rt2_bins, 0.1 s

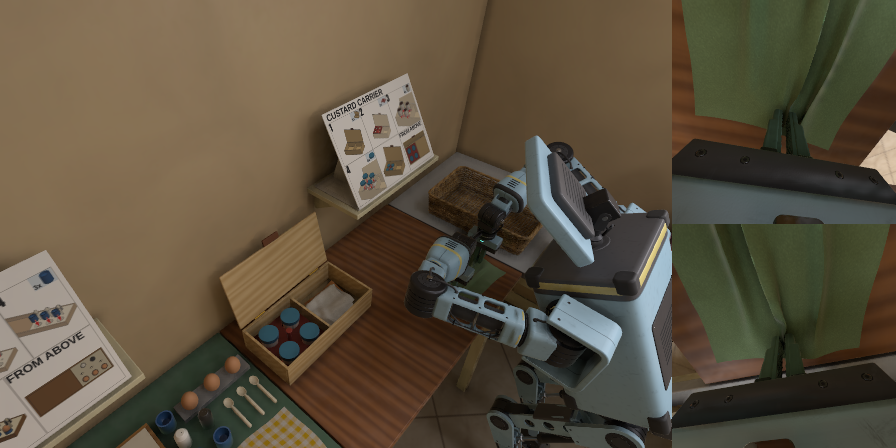R 434 -141 13, 0 1 -100, 100 0 0, 6. L 437 60 13, 0 0 -100, -100 0 0, 8. Base. Camera 84 1054 1141, 51 -57 -65, -75 -67 0

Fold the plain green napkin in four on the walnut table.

0 128 128 130 128 128 128 243 128 128 130 128 128 128 241 128 128 128
